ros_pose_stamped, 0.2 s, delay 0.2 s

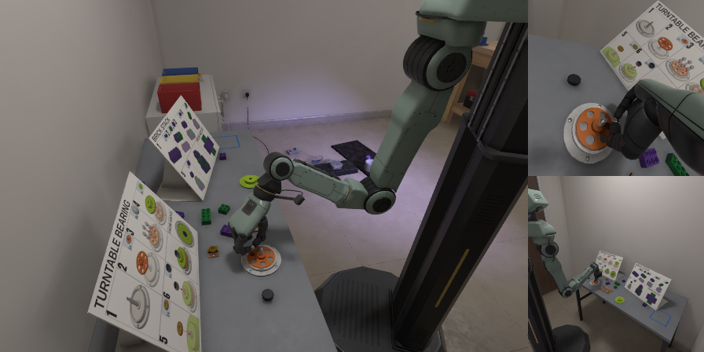R 477 270 39, 0 0 -100, 53 85 0, 3, tips 22 39 129, 24 68 131, 8 53 78, -13 50 69. Base. Camera 268 847 716, 23 -79 -56, -96 -28 0
pose: {position: {x: 0.4773, y: 0.2696, z: 0.0391}, orientation: {x: -0.276, y: -0.961, z: -0.001, w: 0.001}}
gripper: {position: 0.0027}
thumb: {thumb_x: 0.0220, thumb_y: 0.0386, thumb_z: 0.1286}
index: {index_x: 0.0244, index_y: 0.0679, index_z: 0.1309}
middle: {middle_x: 0.0083, middle_y: 0.0530, middle_z: 0.0782}
ring: {ring_x: -0.0134, ring_y: 0.0505, ring_z: 0.0687}
base: {forward: 0.0000, left: 0.0000, turn_left: 0.000}

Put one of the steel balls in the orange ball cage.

pose: {position: {x: 0.4776, y: 0.2698, z: 0.0168}, orientation: {x: -0.276, y: -0.961, z: -0.002, w: 0.001}}
gripper: {position: 0.0000}
thumb: {thumb_x: 0.0231, thumb_y: 0.0419, thumb_z: 0.1270}
index: {index_x: 0.0249, index_y: 0.0643, index_z: 0.1292}
ring: {ring_x: -0.0134, ring_y: 0.0505, ring_z: 0.0686}
